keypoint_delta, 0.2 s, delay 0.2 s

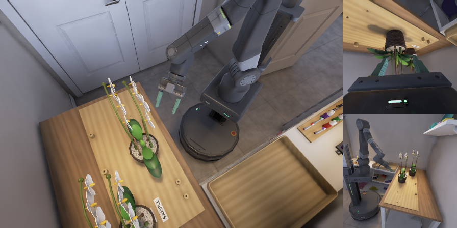R -10 645 361, -31 67 -67, 91 0 -42, 70. Base. Camera 874, 2 89 45, 100 -2 0

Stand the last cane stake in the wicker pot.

done
